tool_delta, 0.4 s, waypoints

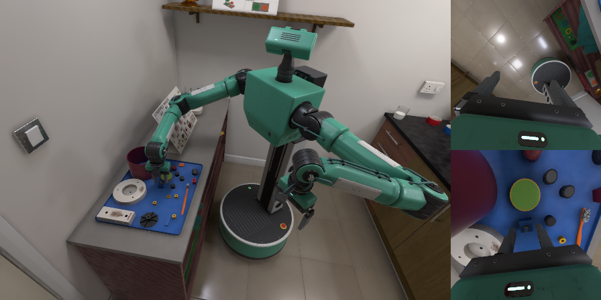R -281 849 765, 0 100 1, 100 0 -3, 45. L 244 587 418, 0 100 0, -53 0 85, 110. Base. Camera 900, 4 63 77, 100 -7 0

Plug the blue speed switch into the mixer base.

R500502523499500502494 L500500500500500500500 B500500500
